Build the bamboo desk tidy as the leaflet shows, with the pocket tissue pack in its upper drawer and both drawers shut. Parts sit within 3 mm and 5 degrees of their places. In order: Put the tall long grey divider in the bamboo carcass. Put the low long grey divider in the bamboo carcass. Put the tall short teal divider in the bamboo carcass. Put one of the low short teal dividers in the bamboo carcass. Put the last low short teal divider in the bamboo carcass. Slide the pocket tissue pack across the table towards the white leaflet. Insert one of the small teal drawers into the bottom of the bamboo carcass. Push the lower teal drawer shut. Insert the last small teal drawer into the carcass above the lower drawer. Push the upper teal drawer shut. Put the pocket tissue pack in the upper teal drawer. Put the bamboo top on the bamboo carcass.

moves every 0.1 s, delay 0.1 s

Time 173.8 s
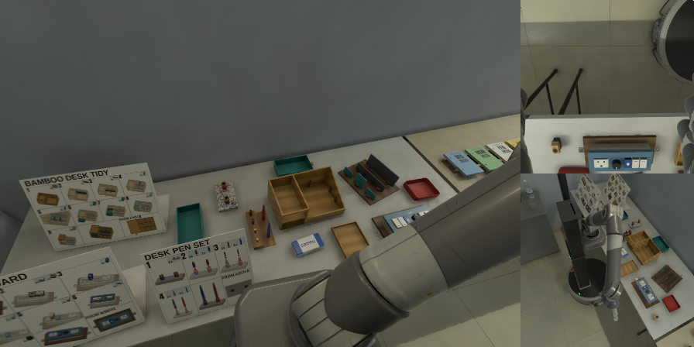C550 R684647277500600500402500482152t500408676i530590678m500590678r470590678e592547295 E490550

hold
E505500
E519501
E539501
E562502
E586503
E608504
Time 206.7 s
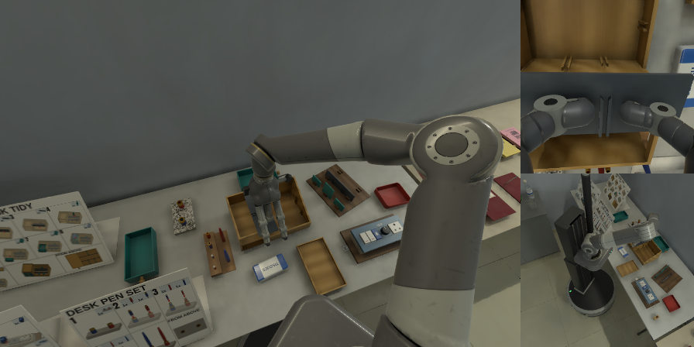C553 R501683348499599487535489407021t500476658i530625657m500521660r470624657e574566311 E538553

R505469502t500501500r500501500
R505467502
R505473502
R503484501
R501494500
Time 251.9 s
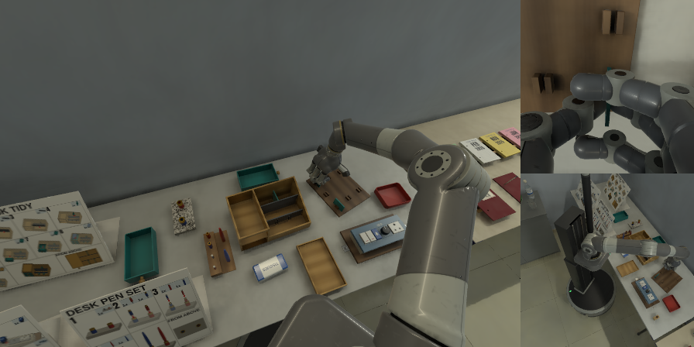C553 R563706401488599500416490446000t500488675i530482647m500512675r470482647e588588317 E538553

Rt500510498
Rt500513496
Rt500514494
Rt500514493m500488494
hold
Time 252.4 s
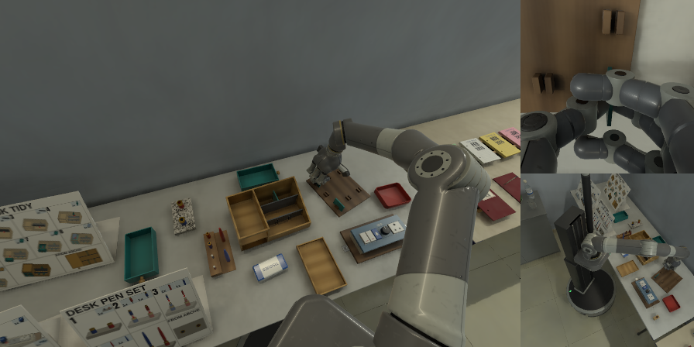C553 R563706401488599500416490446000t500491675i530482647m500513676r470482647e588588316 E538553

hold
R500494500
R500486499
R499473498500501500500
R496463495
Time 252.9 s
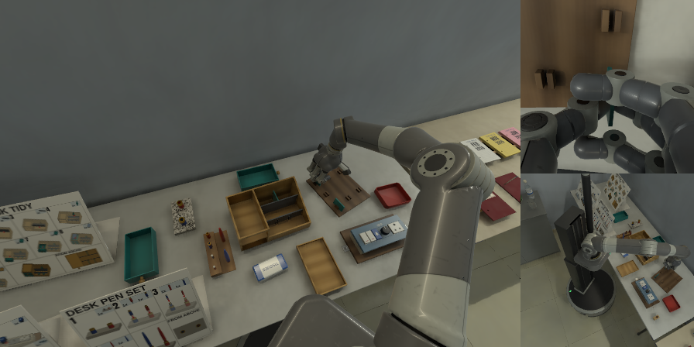C553 R563702400488599500416490446000t500492674i530482647m500514676r470482647e588586316 E538553

R489459486500502500500
R481461476500503500500e501463480
R472467467499504500500
R467474460499504500500
R464477458499504501500
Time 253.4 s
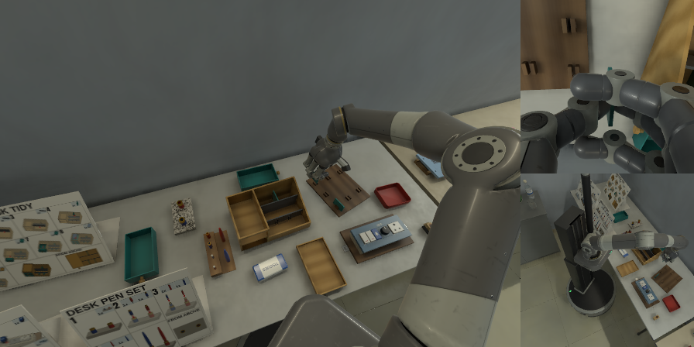C553 R553682389488599502413490451000t500492674i530482647m500514676r470482647e588568306 E538553

R465477457499505501500
R465477457499505500500
R464477457499505500500
R464477457499504500500
R465479458499504501500
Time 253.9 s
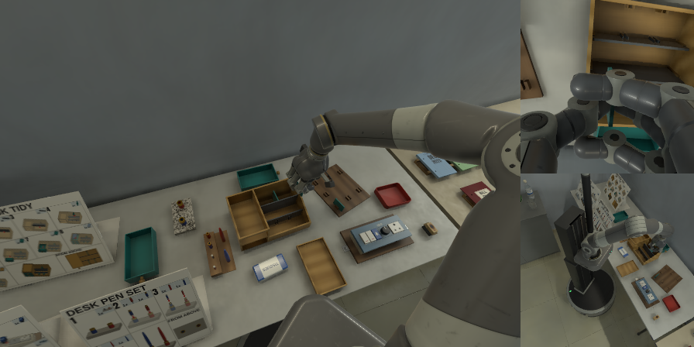C553 R534669365488599503409491459000t500492674i530482647m500514676r470482647e581547292 E538553

R467486461499504501500
R470495465499503501500
R476510472499502500500
R484523480499502500500
R491527489
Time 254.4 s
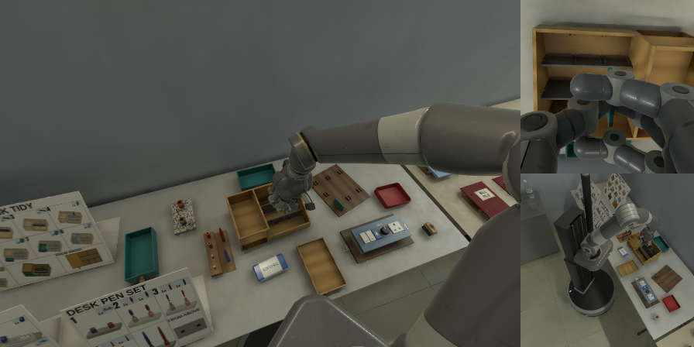C553 R518668346489599503407491464000t500492674i530482647m500514676r470482647e571536281 E538553

R496523496
R499513498
R500504499
hold
hold
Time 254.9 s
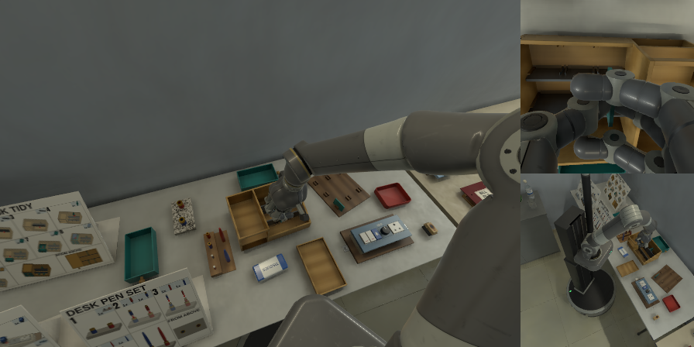C553 R517676344488599503407490465000t500492674i530482647m500514676r470482647e570539286 E538553

hold
hold
R500499501
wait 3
R503511501499500500500
R506524502497500500500
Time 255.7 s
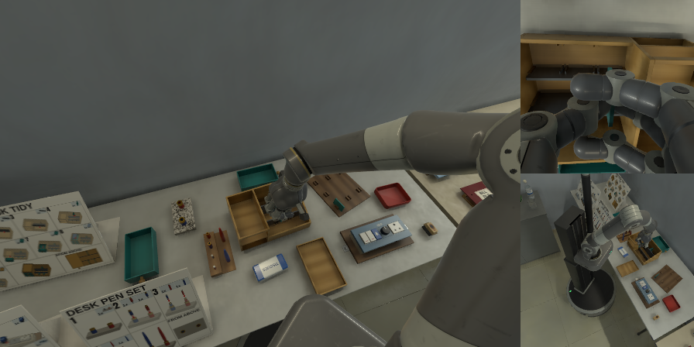C553 R517676344488599503407490465000t500492674i530482647m500514676r470482647e570539286 E538553

R506534502496499499500
R505536502495499499500
R502527501
R502516500
R501508500
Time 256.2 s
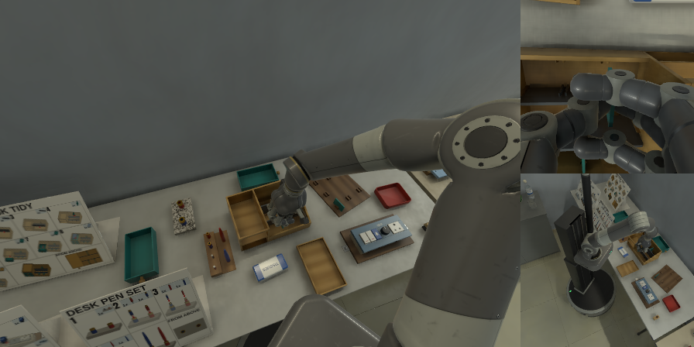C553 R519692345489599495407488465000t500493674i530482647m500514676r470482647e571550298 E538553

R500506500
R499505502
R499504503
R499504502
R499504501501500500500
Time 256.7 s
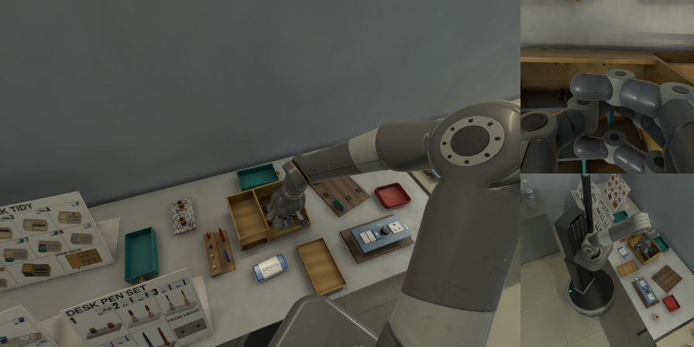C553 R519695346489599496407488465000t500493674i530482647m500514676r470482647e571552301 E538553

R500504500502500500500
R501505499503500501500
R501506498504500502500
R501507498504500501500
R500508498
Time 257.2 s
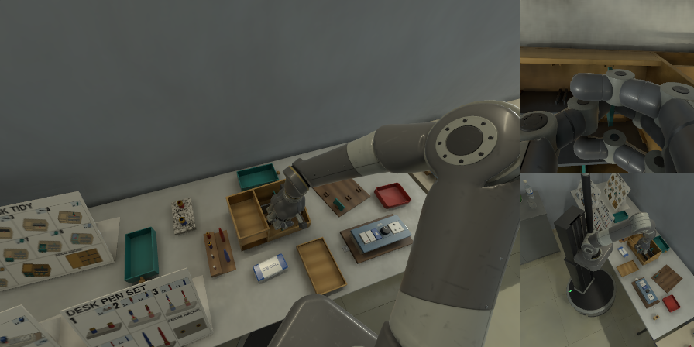C553 R519698346488599500407488465000t500493674i530482647m500514676r470482647e570552301 E538553

R500510499501500501500
R501511499
R501511499
R499510499
R500509500
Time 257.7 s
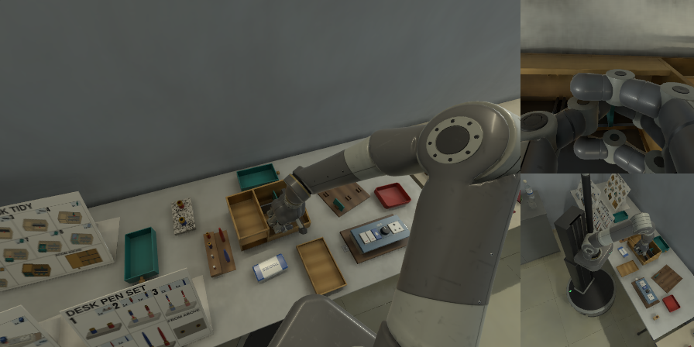C553 R519704345487599502407488464000t500493674i530482647m500514676r470482647e569554304 E538553

hold
R500501500
hold
hold
Rt500488501m500505500
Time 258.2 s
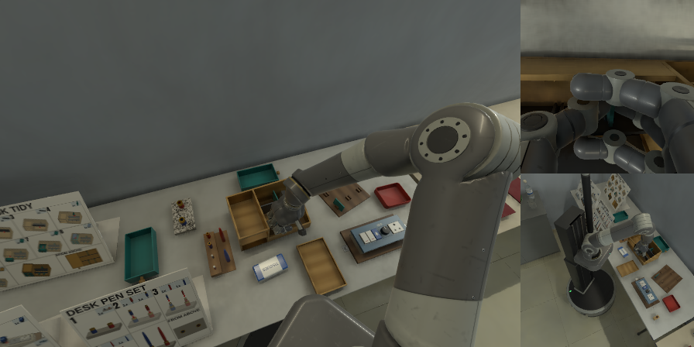C553 R519706345487599502407488464000t500493674i530482647m500514676r470482647e568556305 E538553

Rt500490500m500506499
Rt500491499
Rt500491500m500504500
Rt500496501m500501502
Rm500497501
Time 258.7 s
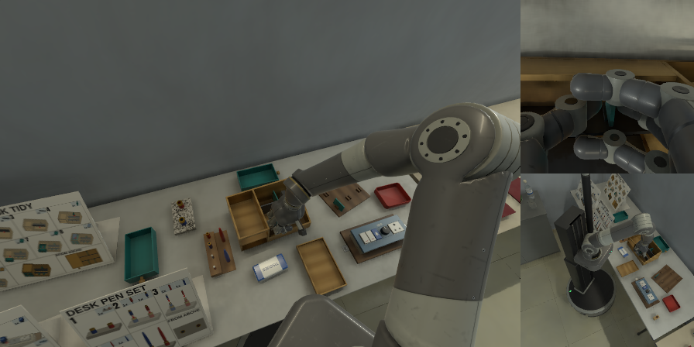C553 R519706345487599502407488464015t500481674i530482647m500519675r470482647e568556305 E538553

Rt500501501m500495501
Rt500500501m500498501
Rm500501501
Rm500502501
Rt500499500
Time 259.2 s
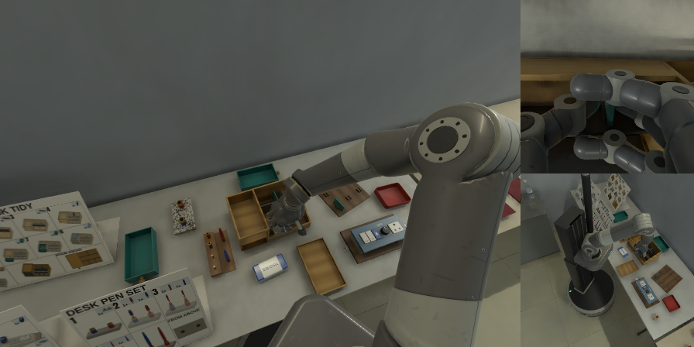C553 R519706345487599502407488464014t500480676i530482647m500517677r470482647e568556305 E538553

hold
R500499500
R500493500
R500485500
R500473500
R501462499
R500455499
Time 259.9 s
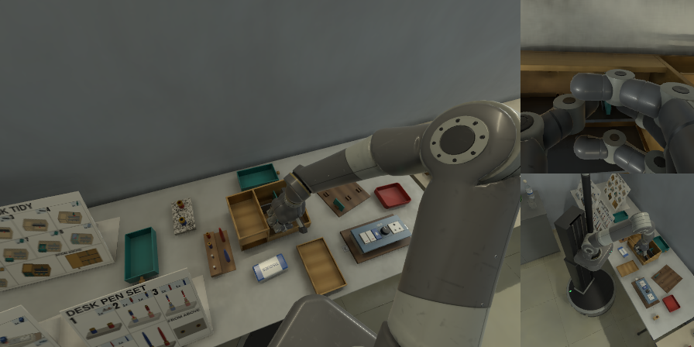C553 R519699345487599502407489464015t500479676i530482647m500518678r470482647e570552301 E538553

R500455500
R500465500
R500477500
R500489500
R500496501500500500500
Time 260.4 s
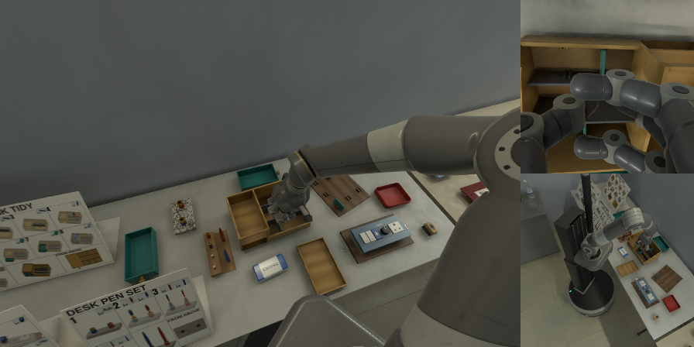C553 R519679345487599503407489464015t500479676i530482647m500518678r470482647e573542288 E538553

hold
hold
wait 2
R510499504500499500500
R522498509500498500500
R536496515500497500500
